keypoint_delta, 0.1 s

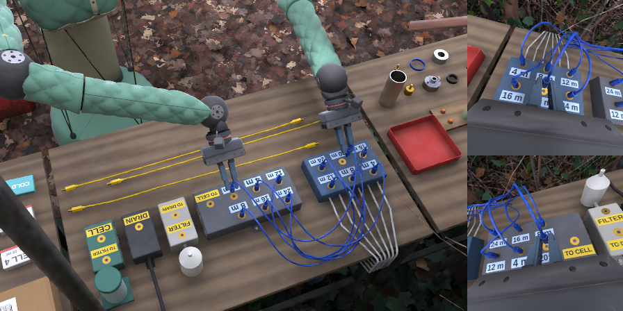R 20 1193 647, 26 65 -72, -94 0 -34, 13. L 359 1195 773, 27 64 -72, -94 0 -34, 13. Camera 1305, 2 85 53, 100 -2 0

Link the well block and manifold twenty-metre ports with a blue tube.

R501505501488500495512500504 L499504500512500503488501495
